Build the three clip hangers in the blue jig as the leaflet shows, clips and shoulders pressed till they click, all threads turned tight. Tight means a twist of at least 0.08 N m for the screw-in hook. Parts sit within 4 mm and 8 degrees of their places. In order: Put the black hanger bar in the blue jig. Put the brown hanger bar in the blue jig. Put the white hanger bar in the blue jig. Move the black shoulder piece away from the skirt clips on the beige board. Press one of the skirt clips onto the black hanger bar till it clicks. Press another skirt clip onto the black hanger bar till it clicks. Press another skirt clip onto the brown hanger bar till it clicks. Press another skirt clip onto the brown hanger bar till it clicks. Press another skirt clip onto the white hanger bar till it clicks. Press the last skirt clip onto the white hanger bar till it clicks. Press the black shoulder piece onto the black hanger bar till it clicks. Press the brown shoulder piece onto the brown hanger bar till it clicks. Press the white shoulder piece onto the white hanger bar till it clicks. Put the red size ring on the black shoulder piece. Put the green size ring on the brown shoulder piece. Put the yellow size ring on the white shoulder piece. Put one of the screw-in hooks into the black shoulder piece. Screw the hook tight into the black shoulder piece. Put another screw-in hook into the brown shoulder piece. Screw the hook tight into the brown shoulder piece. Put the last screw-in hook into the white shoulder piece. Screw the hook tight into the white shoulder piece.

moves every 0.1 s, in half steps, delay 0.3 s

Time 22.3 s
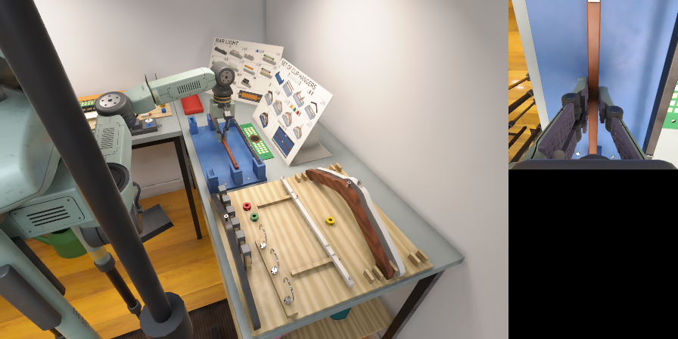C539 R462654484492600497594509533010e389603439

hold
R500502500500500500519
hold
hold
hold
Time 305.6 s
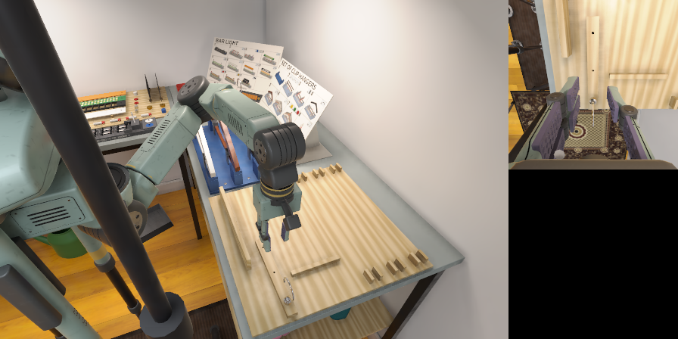C539 R508634342500600500595500532036e467586418

R509514476
hold
hold
R502500501
hold
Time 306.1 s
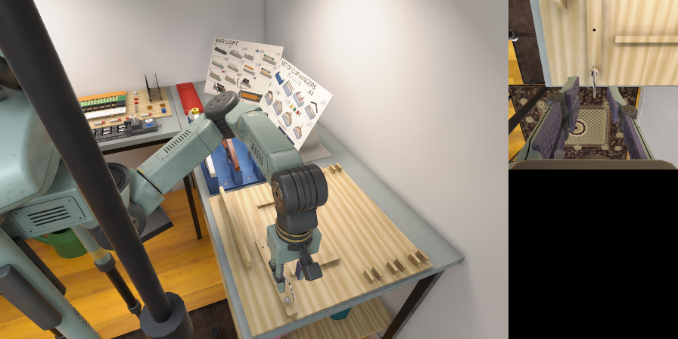C539 R512639327500600500595500532036e479590410

hold
hold
R502500501
hold
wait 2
R500520500
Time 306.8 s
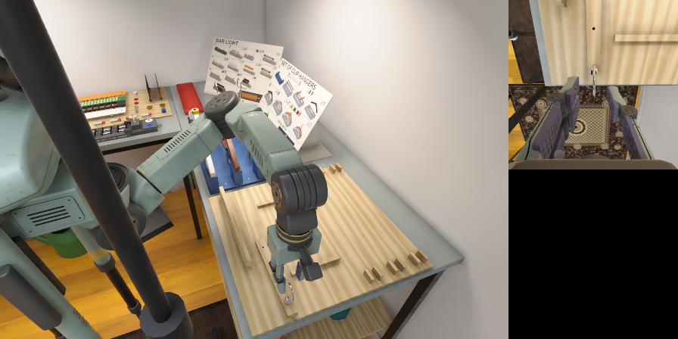C539 R513639327500600500595500532036e479590410

R500542500
R500554500
R500556500500498500500
R499560502
R500558500
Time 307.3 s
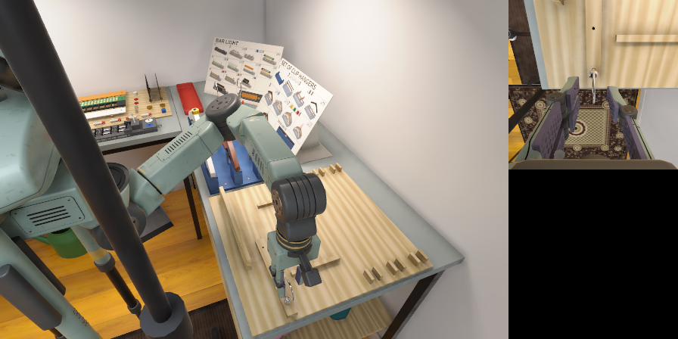C539 R513646327500600500595500532036e479593411

R500552500
R500542500
R500526500
R500512500
hold
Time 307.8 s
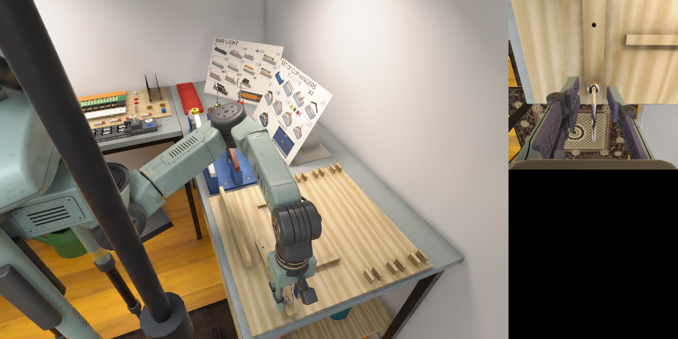C539 R513661327500600500594500533036e481599412

hold
R500500500500500500464
hold
hold
hold
hold
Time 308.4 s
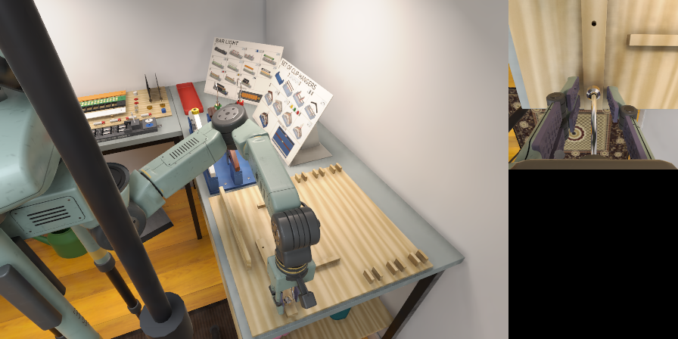C539 R513663327500600500594500533034e481600412

hold
hold
hold
hold
hold
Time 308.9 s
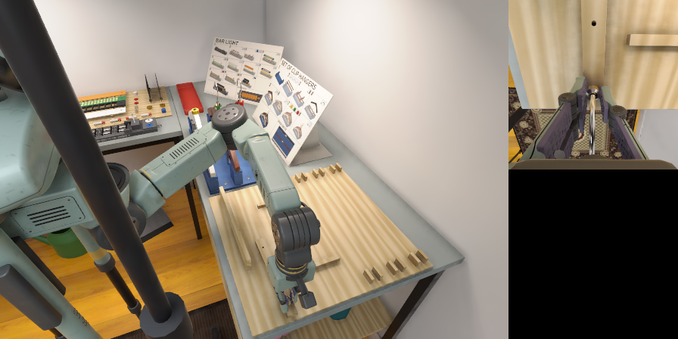C539 R513663327500600500594500533016e481600412

hold
hold
R496476507
R491452521
R477446551
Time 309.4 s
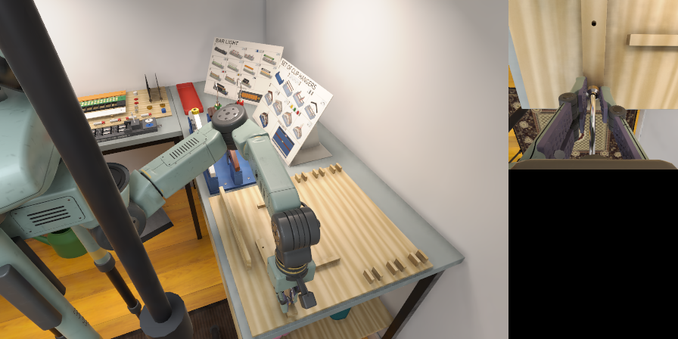C539 R513663327500600500594500533015e481600412

R465452575
R459458588
R458462592
R458464592
R456466591e412516554
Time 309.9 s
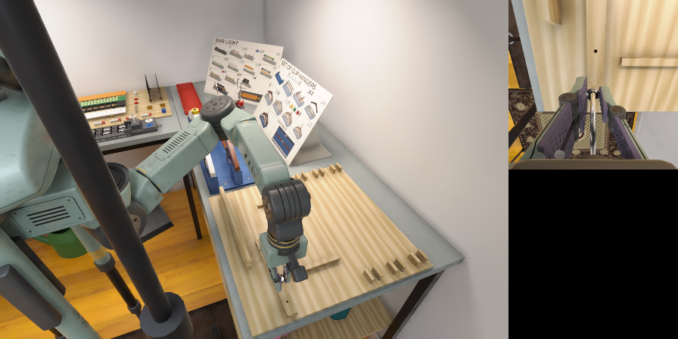C539 R507651339501600500594499533015e467596424

R456468591
R458468592e396498539
R457468594e382482530
R455468595e378478519
R457470594e382484512
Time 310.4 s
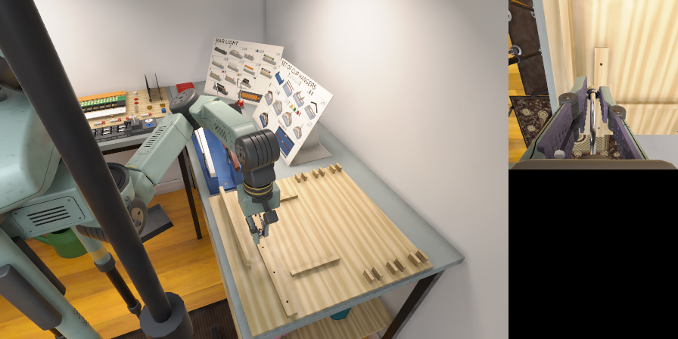C539 R494641367500600499594500533015e440598438

R457470594e385484501
R457470594e391486494
R458472592e399482484
R457472594e406484479
R457470594e412482475
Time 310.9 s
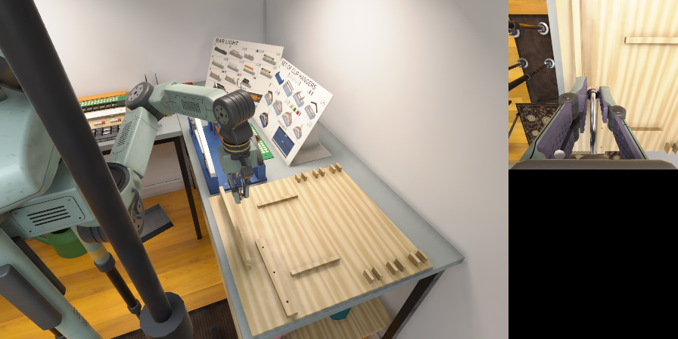C539 R483633390500600499594500533015e408594440

R457470594e422482472
R457470594e437492476
R457470594e442484470
R457472594e452486473
R457472594e464494481
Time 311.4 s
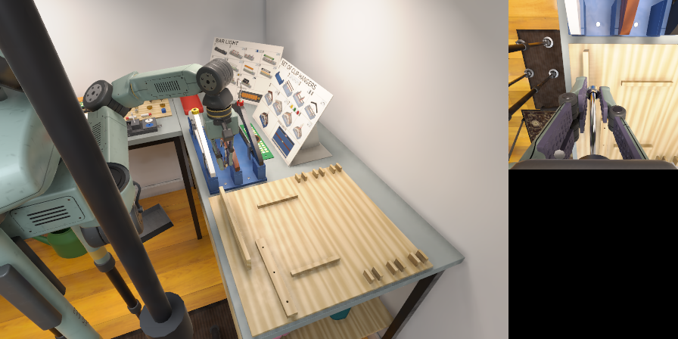C539 R471625416500600499594500533015e385591434

R458472592e471482476
R458472595e477480478
R457472594e488492490
R457474597e496502499
R457476597e503502503
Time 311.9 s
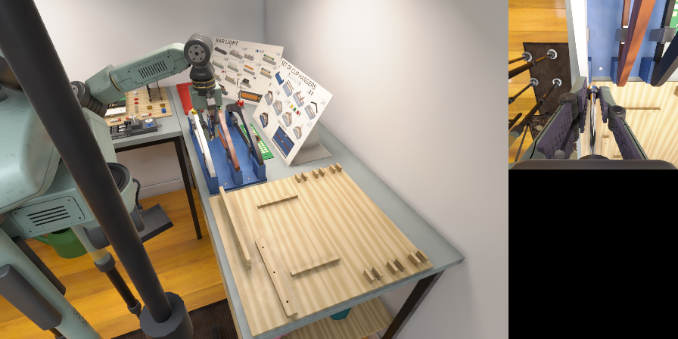C539 R459617442500600499594500533015e375587428

R460476594
R461480589
R466490576e510488500
R477500553e507488498
R490502528
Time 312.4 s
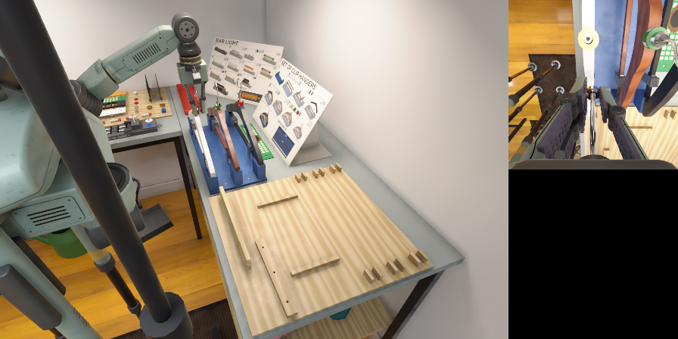C539 R447610468500600499594500533015e376587428

hold
hold
hold
hold
hold
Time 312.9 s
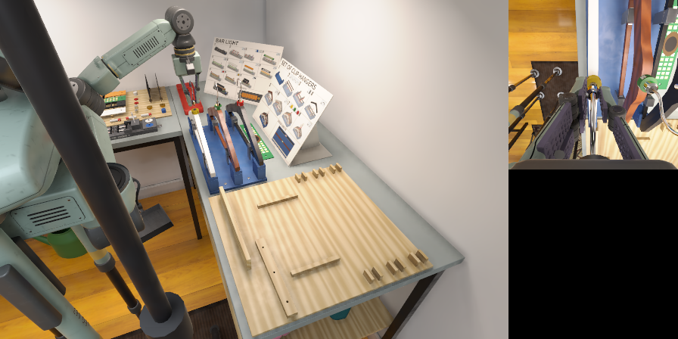C539 R442609477500600500594500533015e377586428

R500506500
R500512500503498500500
R500516500
R500514500
R500512500
R500508500
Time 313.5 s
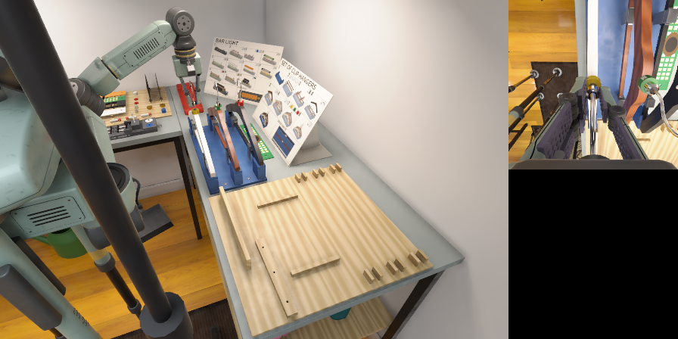C539 R442611477500600501594500534015e375587428

hold
hold
R500502500497514500500
R499502502497532500500e504496501
R499500502497558500500e503488497
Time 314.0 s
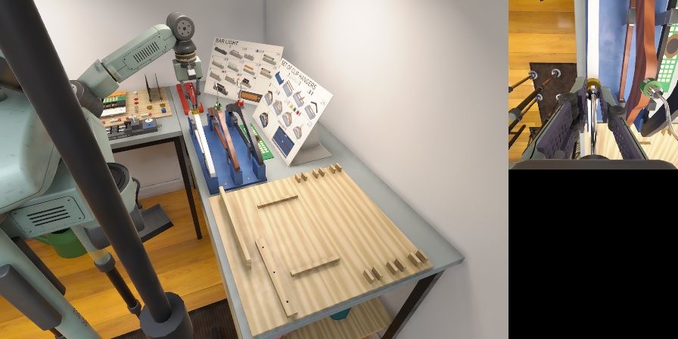C539 R442613477500600501594499534015e375588428

R499500502497582500500
R500500500500592500500e503508505
R502500501500594500500e501492496
R502500501500596500500
R500500500500588500500
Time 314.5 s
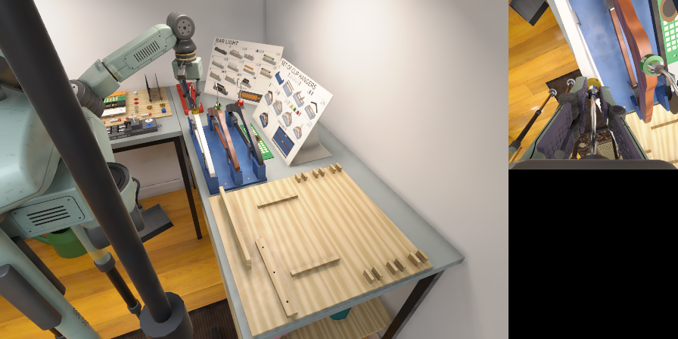C539 R442613477500600499597500476015e376588429

R499500502501554498500
R499500502501520498500
hold
hold
R500502500502500501534
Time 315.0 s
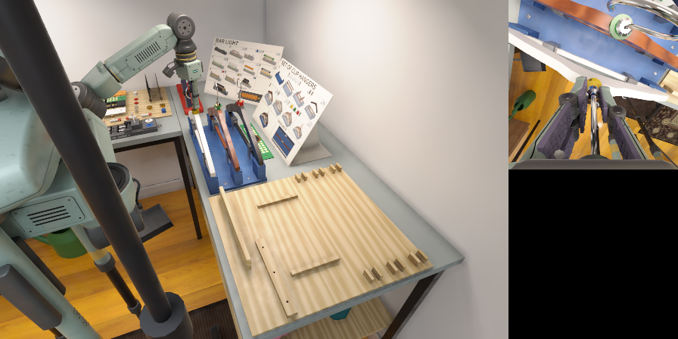C539 R442613477500600499566499425015e376590429

hold
hold
hold
hold
hold
hold
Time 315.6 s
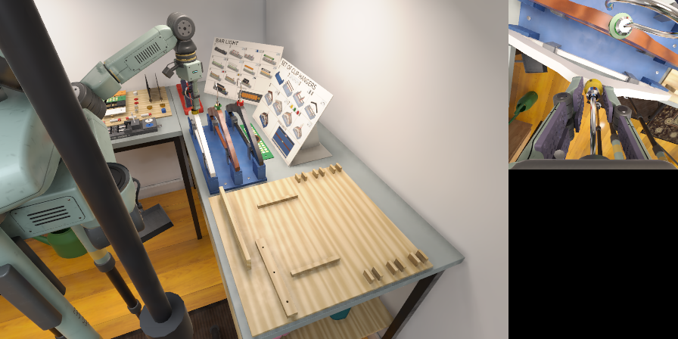C539 R442613478500600500565500424033e376590429

hold
R500498500500492500512
R500498500500458500500
R500498500500422500500
R500500500500404500500
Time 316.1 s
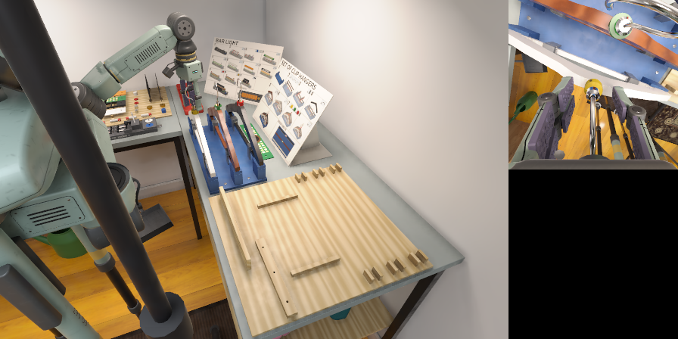C539 R442613477500600500566500425050e376590429

R500500500500402500500e500494497
R499500502500402500500e502502501
R502500501500400500500e500500500
R500500500500402500500e500500500
R500500500500402500500e499504502
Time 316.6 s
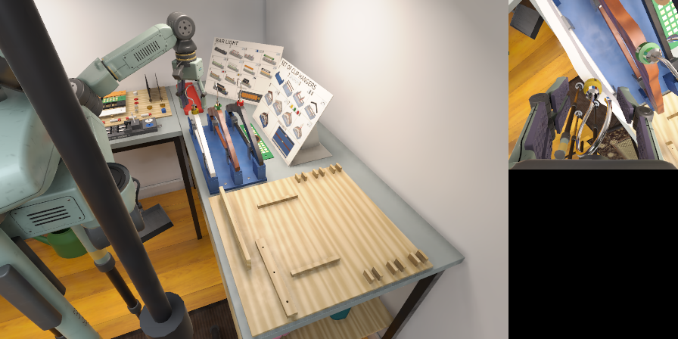C539 R442613477500600500600500492061e376587428

R500500500500402500500e500500500
R500500500500400500500e500498500
R500500500500402500500e500502500
R500500500500402500500e500504503
R500500500500402500500e502500501
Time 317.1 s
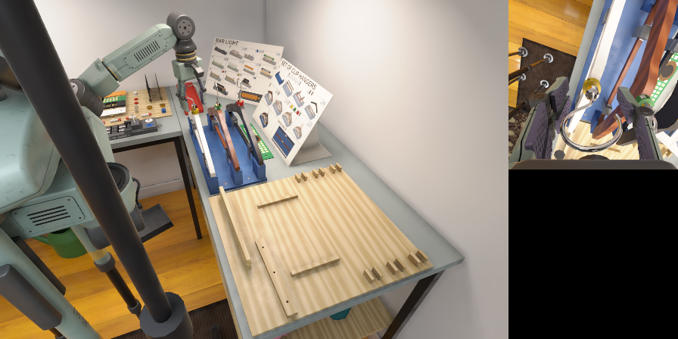C539 R442613478500600499558500581061e375587428

R500500500500400500500e500498500
R500500500499402502500e500500500
R500500500500402500474e502500501
R500502500502400501500e500496497
R498500499500410500500e500500500
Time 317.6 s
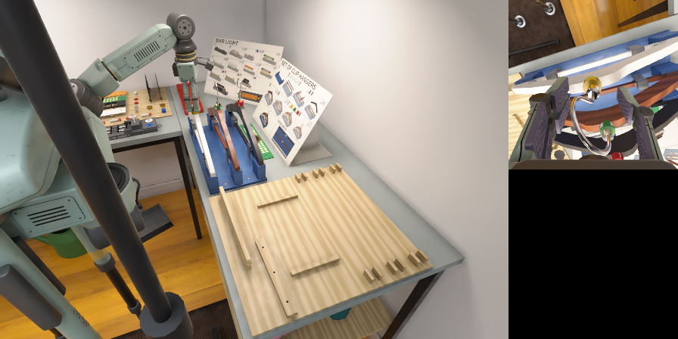C539 R442613478500600499478501598061e376587428

R500498500500442500500
R499500502500480500500
R500500500
R500500500500500500465
hold
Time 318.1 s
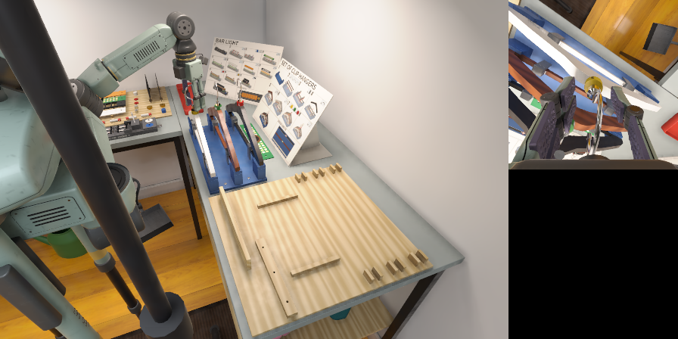C539 R442613478500600500419500559037e375587428

hold
hold
hold
hold
hold
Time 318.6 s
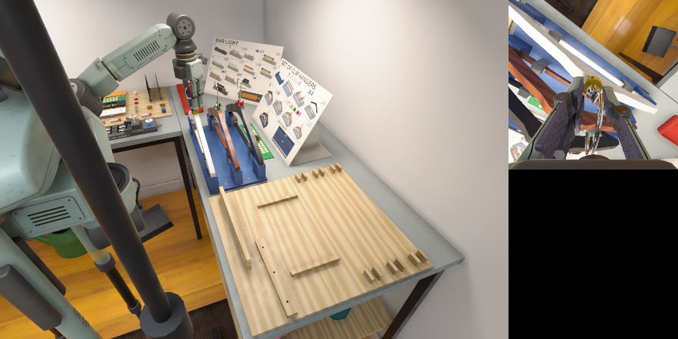C539 R442613478500600500419500558017e375587428

hold
R500500500500508500500
R500500500500542500500
R500500500500578500500e500500500
R500500500500594500500
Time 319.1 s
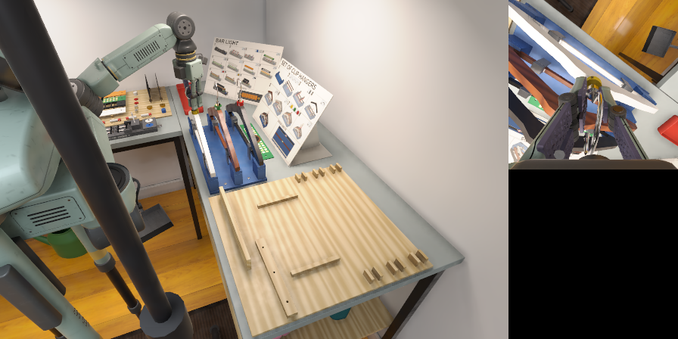C539 R442613478500600500419500559016e375587428

R500500500500598500500e500500500
R500500500500600500500e500494497
R500500500500598500500
R500500500500600500500e498500499
R500500500500600500500e500494497
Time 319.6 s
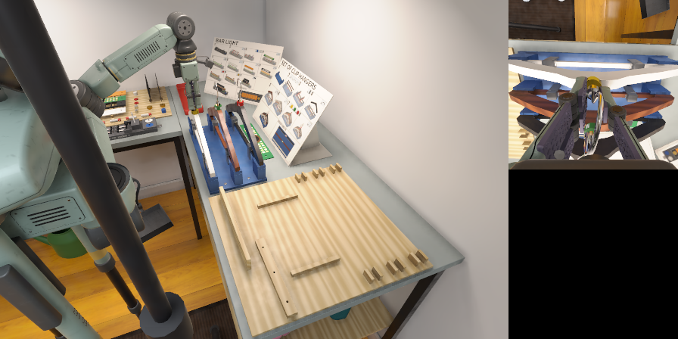C539 R442613478500600500491500600016e376587428

R499500502500598500500e500500500
R499500502498598499500e498498499
R499500502500600500500
R499500502500598500500e500502500
R500502503500598500500e499492494
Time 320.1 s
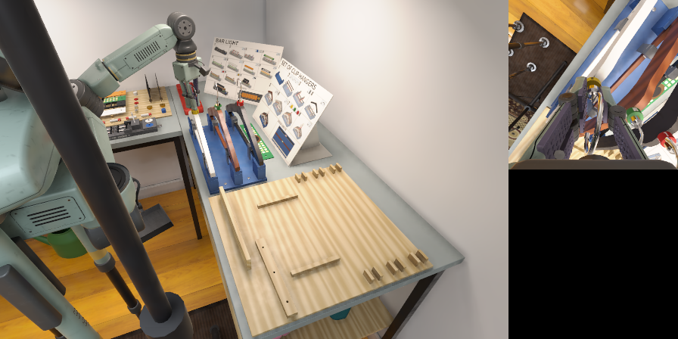C539 R442613477500600499569501572016e376587428

R500500503501596498500
R499500502501598498500e499502502
R500502503500598500500e500496497
R500500503500598500500
R500500503501590498500
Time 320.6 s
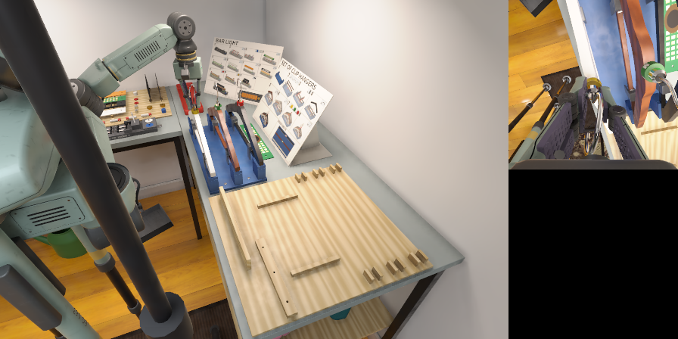C539 R442613477500600499599500487016e376587428

R499500502501558498500
R500500500500520500500
R500500500500504500500
hold
R499500502500500500534
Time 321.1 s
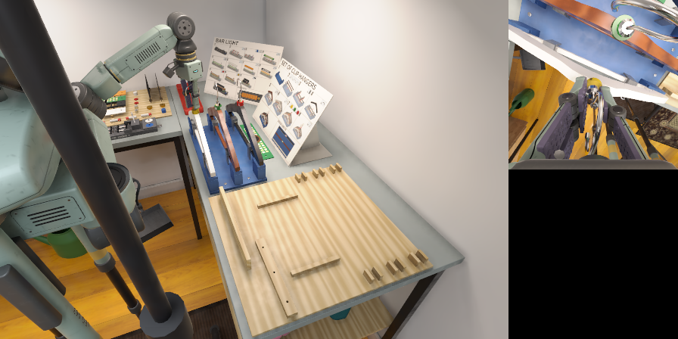C539 R442613477500600499566500425016e376590430

hold
hold
hold
hold
hold
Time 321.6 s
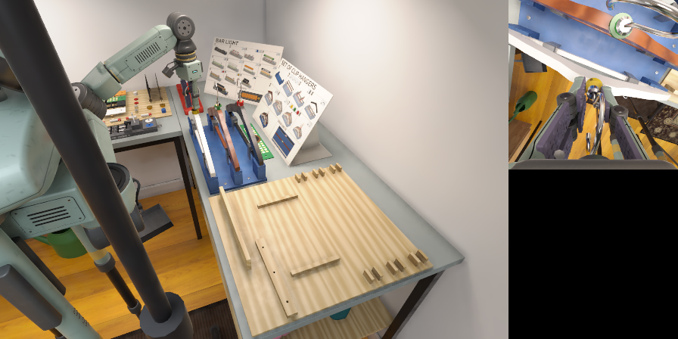C539 R442613478500600499566500425026e376590430

hold
hold
R501500498500492500512
R500500500500456500500
R500500500500418500500
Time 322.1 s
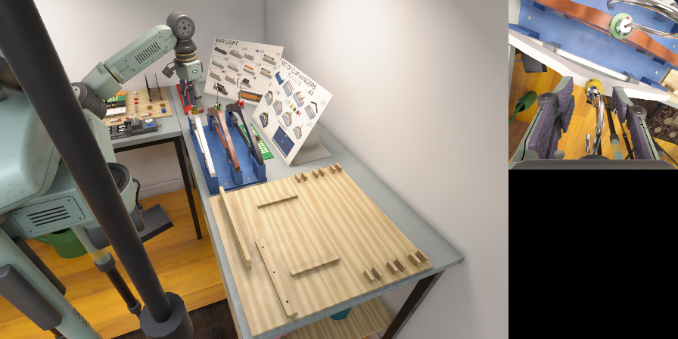C539 R442613478500600499566500425050e376590430

R500500500500398500500
R500500500500398500500e498492496
R499500502500398500500e500500500
R502500501500396500500e500500500
R500500500500398500500e500500500
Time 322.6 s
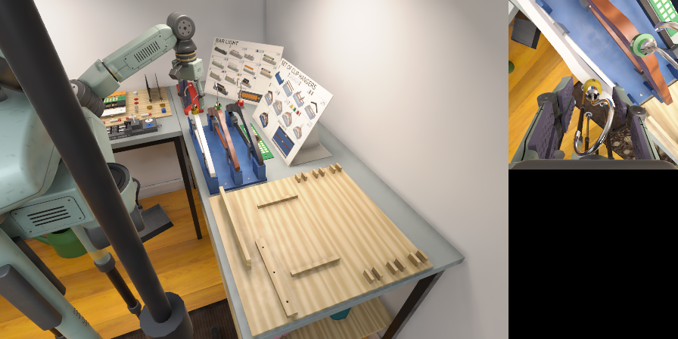C539 R442613477500600499597500477054e375587428

R500500500500396500500e500504503
R500500500500398500500e500500500
R500500500499398502500e501496498
R500500500499398502500e501496498
R500500500502396501500e500500500
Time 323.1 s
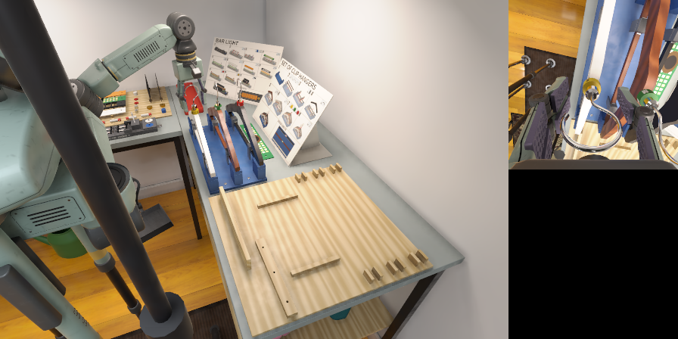C539 R442613478500600500573500568062e375587428

R500500500502398501500e499506502
R500500500500398500500e499504502
R500500500500398500500e500500500
R500500500500398500500e498500499
R500500500500396500500e500500500
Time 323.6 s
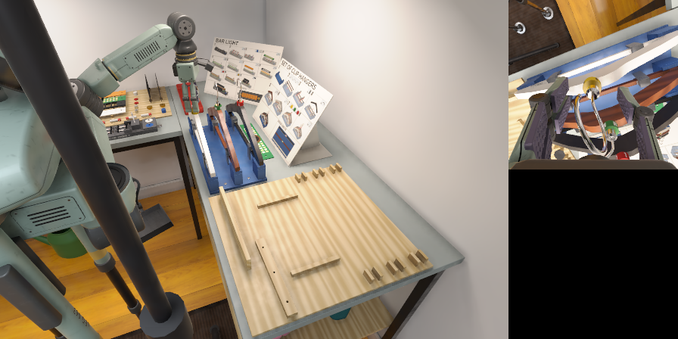C539 R442613478500600500484500599062e376587428

R500500500500396500500e500500500
R500500500500396500500e498498499
R500500500500396500500e500498500
R498500499499398502500e500502500
R500500500499396502500e500502500
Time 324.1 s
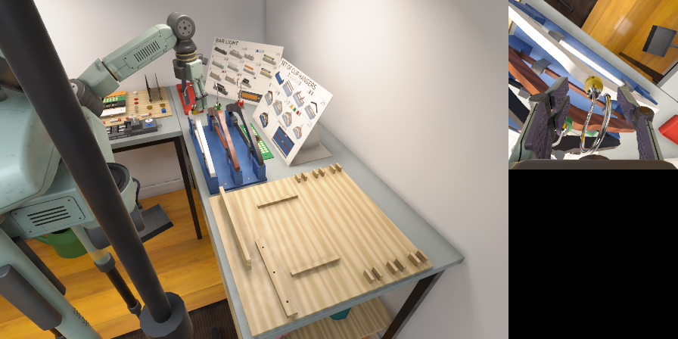C539 R442613478500600500409500541062e375587428

R500500500500396500500e500498500
R500500500502398501500e498500499
R500500500502396501500e502502501
R500500500500398500500e500504503
R500500500500398500500e500500500
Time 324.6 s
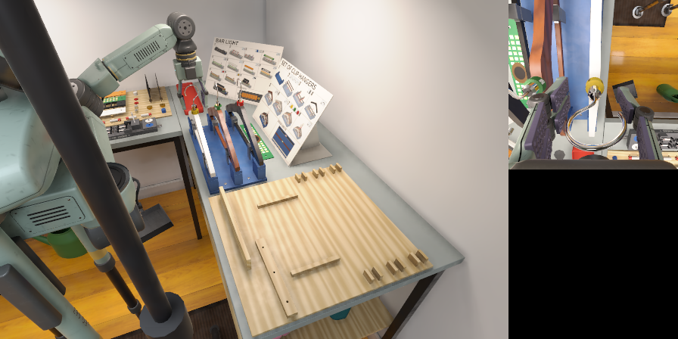C539 R442613478500600499415500447062e375587428

R500500500500396500500e501496498
R500500500500396500500e500500500
R500500500500406500500e500504503
R500500500500440500500
R500500500500478500500
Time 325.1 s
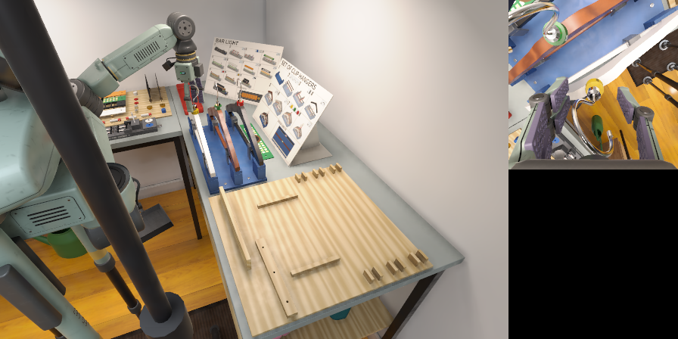C539 R442613478500600500497500400062e375587428

hold
R500500500500500500474
hold
hold
hold
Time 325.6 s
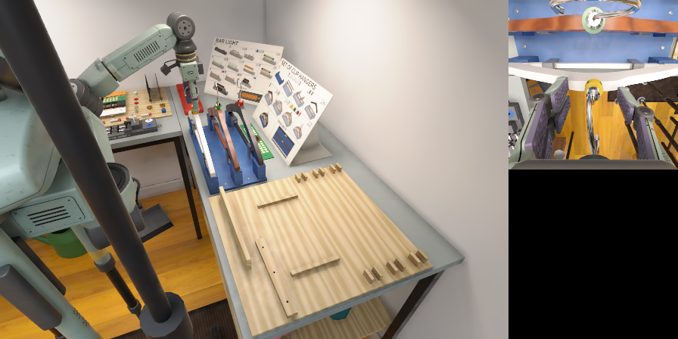C539 R442613478500600500533500406062e375587428

hold
hold
R500500500500502500464
hold
hold
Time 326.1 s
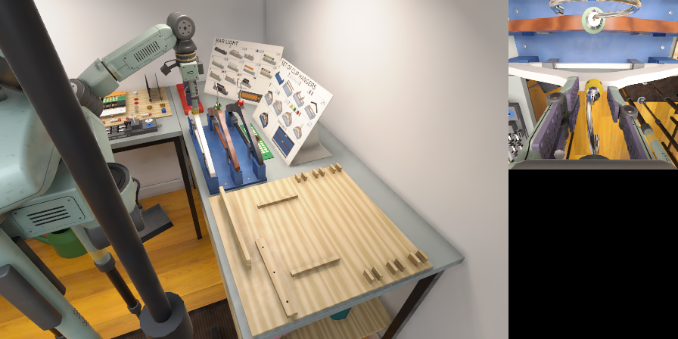C539 R442613478500600500533500406036e375587428

hold
hold
hold
hold
hold
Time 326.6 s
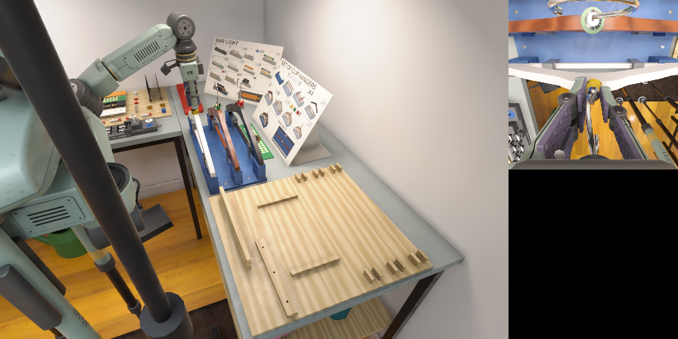C539 R442613477500600500532500405017e375587428

R500500500500506500500
R500500500500542500500e502502501
R499500502500582500500e502500501
R499500502500602500500e500502503
R499502502500602500500e498496499
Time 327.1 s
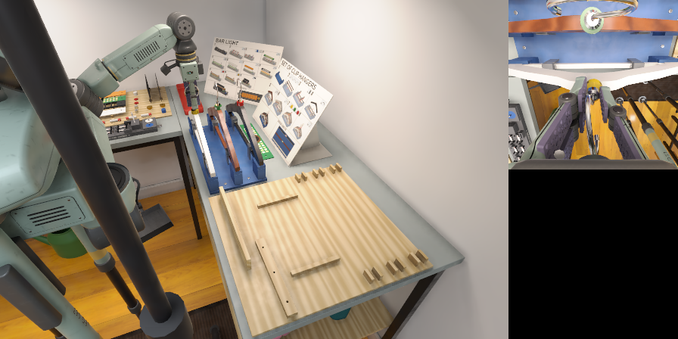C539 R442613477500600500527500404016e375587428

R499502502500604500500
R499500502500602500500e502504501
R500502503500604500500e500496497
R499502502500602500500
R499502502501604498500e497496497
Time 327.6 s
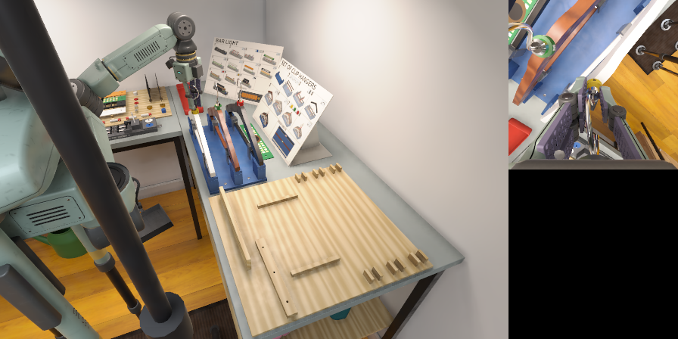C539 R442613477500600500437500422016e376588428

R500500503500604497500
R500500503500602500500e500502500
R500502503501604498500e500494497
R499502502501602498500
R499500502500604497500e497502500
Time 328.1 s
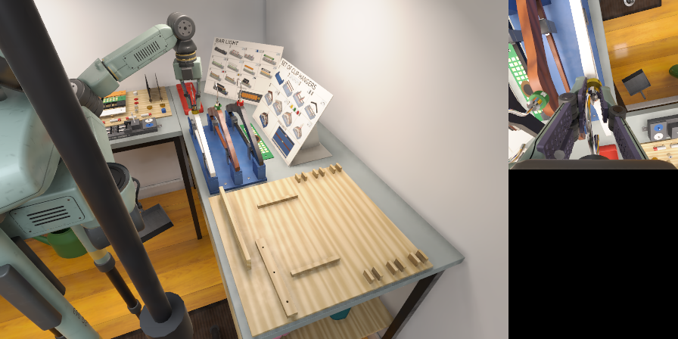C539 R442613477500600499400500509016e376587428

R500500503498602499500e498498499
R502500501501604498500e498500499
R502502501501604498500e498496496
R500500500500604500500
R500500500500602500500e499504502
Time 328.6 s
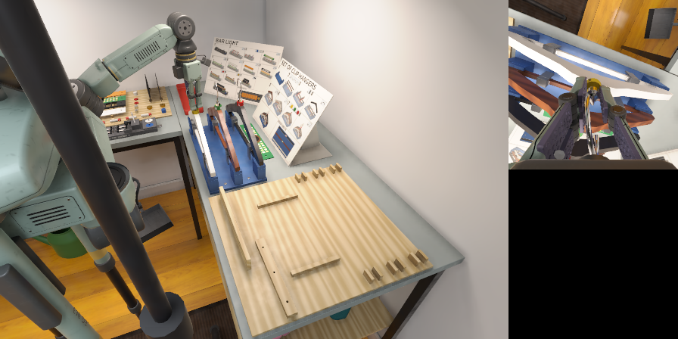C539 R442613478499600499452500588016e375587428

R500500500500604500500e498498499
R500500500500604500500e498500499
R501500498501602498500e498496496
R501500498501604498500
R500500500500604500500e498500499
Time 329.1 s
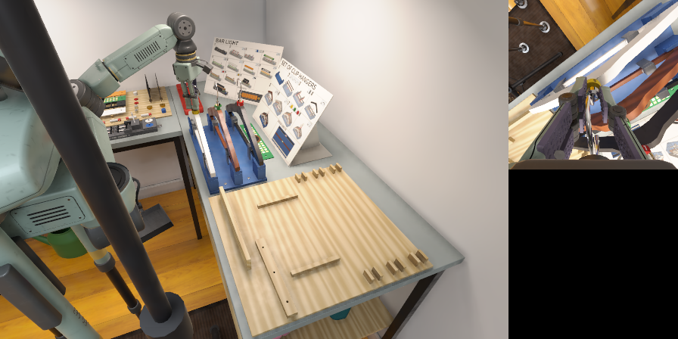C539 R442613478500600499547501588016e376588428

R502500501500602500500e500494497
R500500500501604498500e497502500
R500500500501602498500e498498499
R500500500500604500500
R500500500500604500500e502512507
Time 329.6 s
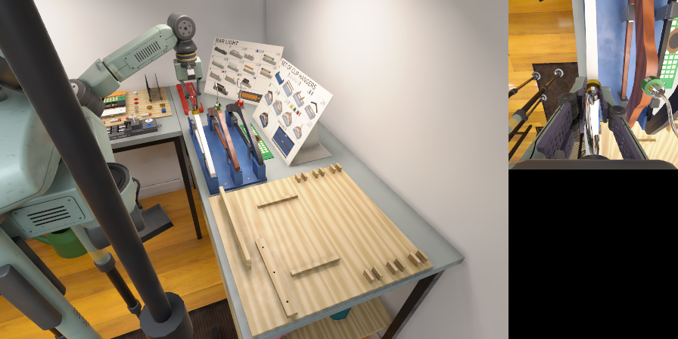C539 R442614478500600499599500510016e375588428

R500500500500596500500
R500500500500560500500
R500500500500522500500
hold
hold
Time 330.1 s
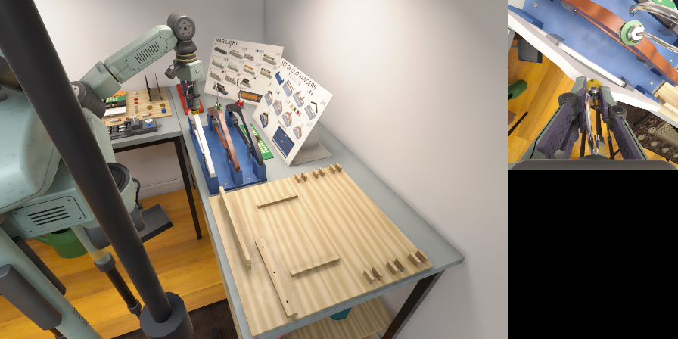C539 R442614478500600500568500427016e376590430

R500500500500498500534
hold
hold
hold
hold
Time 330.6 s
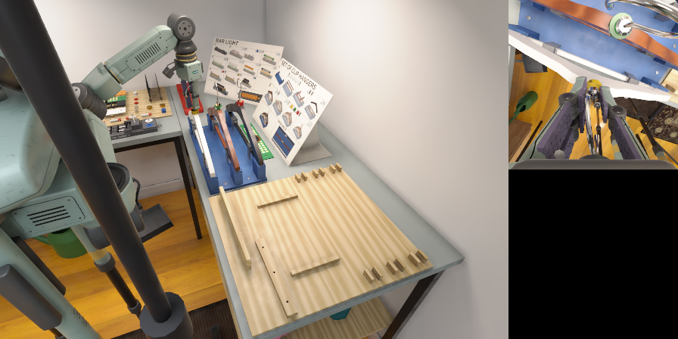C539 R442614478500600500566500425018e376590430

hold
hold
hold
R500500500500494500512
R500500500500458500500
